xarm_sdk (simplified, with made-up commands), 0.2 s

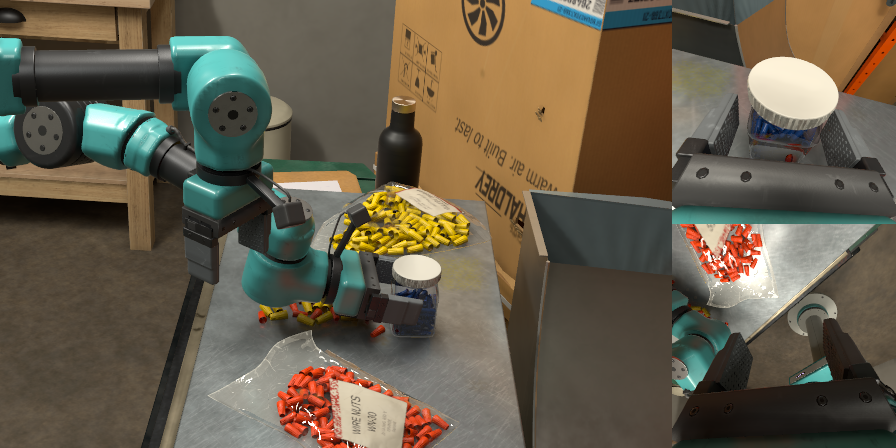R 695 -309 252, 0 0 -100, -60 -80 0, 75. L 928 -81 58, 98 7 -20, 7 -100 0, 86. Camera 764 -1351 893, 4 87 -50, 100 -2 5
right.set_servo_cartesian([695.0, -308.9, 252.1, -179.8, 0.1, -37.0])
right.set_gripper_position(676)
left.set_servo_cartesian([927.7, -80.8, 57.6, -179.1, -78.3, 3.3])
left.set_gripper_position(779)

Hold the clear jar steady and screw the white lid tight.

right.set_servo_cartesian([695.2, -308.9, 251.9, -179.8, 0.1, -37.0])
left.set_servo_cartesian([924.2, -80.9, 58.6, -179.1, -78.3, 3.3])
